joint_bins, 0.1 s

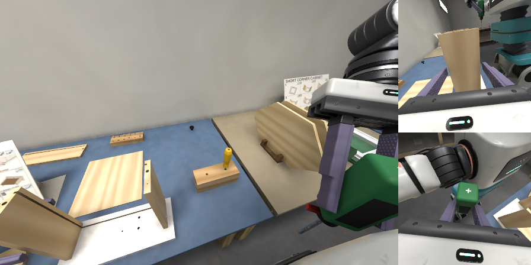R joints 146 83 -117 126 -19 106 101, 159 -240 375, -54 46 -70, 64 77 0, 42. L joints 85 76 -122 72 -2 91 53, 376 333 173, -3 -98 -18, -100 3 0, 109. Torso joints 386. Base. Camera 152 -26 565, 73 -23 -64, -30 -95 0

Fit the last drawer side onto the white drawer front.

128 128 128 128 128 128 128 63 128 128 128 127 128 129 128 233 128 128 128 128
